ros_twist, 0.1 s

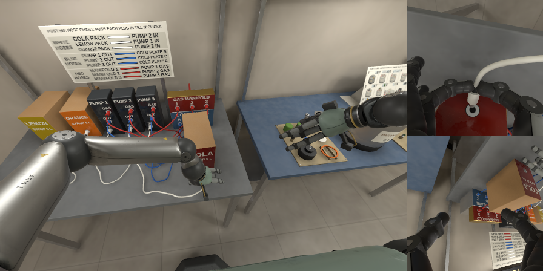R 491 -389 328, 54 38 -75, -57 82 0, 76, tips 0 -48 145, 23 103 129, 0 46 147, -23 102 129. L 474 -59 45, 26 -19 -95, -4 98 -21, 2, tips 0 11 128, 23 -77 145, 0 -9 131, -23 -77 145. Base. Camera 132 -13 738, 66 -8 -75, -13 -99 0

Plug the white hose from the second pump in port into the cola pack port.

right_twist: {linear: {x: 0.000, y: 0.000, z: 0.000}, angular: {x: 0.00, y: 0.00, z: 0.00}}
right_gripper: {position: 0.076}
right_thumb: {thumb_x: 0.000, thumb_y: 0.000, thumb_z: 0.000}
right_index: {index_x: 0.000, index_y: 0.000, index_z: 0.000}
right_middle: {middle_x: 0.000, middle_y: 0.000, middle_z: 0.000}
right_ring: {ring_x: 0.000, ring_y: 0.000, ring_z: 0.000}
left_twist: {linear: {x: 0.051, y: 0.011, z: 0.001}, angular: {x: 0.00, y: -0.06, z: 0.05}}
left_gripper: {position: 0.000}
left_thumb: {thumb_x: 0.000, thumb_y: 0.000, thumb_z: 0.000}
left_index: {index_x: 0.000, index_y: 0.000, index_z: 0.000}
left_middle: {middle_x: 0.000, middle_y: 0.000, middle_z: 0.000}
left_ring: {ring_x: 0.000, ring_y: 0.000, ring_z: 0.000}
cmd_vel: {linear: {x: 0.000, y: 0.000}, angular: {z: 0.00}}
